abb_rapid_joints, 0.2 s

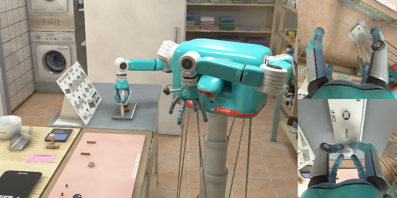R joints -59 26 57 122 -116 96 74, -39 -599 119, 1 0 -100, 37 93 0, 31, tips 0 -21 121, 22 0 122, 0 23 122, -22 0 122. L joints 93 29 -66 92 -83 97 -8, 418 24 329, 0 0 -100, 0 -100 0, 126, tips 0 73 123, 73 0 123, 0 -73 123, -73 0 123. Torso joints 585. Base. Camera 1643 571 902, -81 -47 -35, -51 86 0
T_ROB_R: MoveAbsJ [-59.3,26.2,57.1,121.9,-116.3,96.1,73.5], vmax, fine, tool0;
T_ROB_R: g_MoveTo 30.5;
T_ROB_R: Set_thumb [0.0,-20.7,121.1];
T_ROB_R: Set_index [21.6,0.0,122.3];
T_ROB_R: Set_middle [0.0,23.2,122.3];
T_ROB_R: Set_ring [-21.8,0.0,122.1];
T_ROB_L: MoveAbsJ [93.4,28.9,-66.1,91.5,-83.2,97.4,-7.8], vmax, fine, tool0;
T_ROB_L: g_MoveTo 126.1;
T_ROB_L: Set_thumb [0.0,72.7,123.1];
T_ROB_L: Set_index [72.8,0.0,123.1];
T_ROB_L: Set_middle [0.0,-72.8,123.1];
T_ROB_L: Set_ring [-72.8,0.0,123.1];
Set_torso [585.1];
Set_base [0.0,0.0,0.0];

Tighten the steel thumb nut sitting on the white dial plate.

T_ROB_R: MoveAbsJ [-60.0,26.5,56.7,122.2,-116.1,95.2,44.5], vmax, fine, tool0;
T_ROB_R: g_MoveTo 30.2;
T_ROB_R: Set_thumb [0.0,-21.0,120.8];
T_ROB_R: Set_index [21.4,0.0,122.3];
T_ROB_R: Set_middle [0.0,23.3,122.2];
T_ROB_R: Set_ring [-22.0,0.0,122.0];
